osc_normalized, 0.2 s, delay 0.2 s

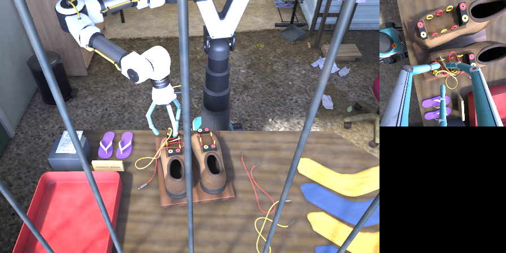R 452 -267 930, 17 12 -98, 70 -71 3, 48, tips 0 -15 199, 13 8 200, -52 30 200. Base. Camera 1298 -305 1835, -69 8 -72, 14 99 -2

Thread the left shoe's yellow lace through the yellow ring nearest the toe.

[0.000, 0.000, 0.000, 0.000, 0.000, 0.000, 0.45, 0.000, 0.000, 0.000, 0.000, 0.000, 0.000, 0.000, 0.000, 0.000, 0.000, 0.000, 0.000]
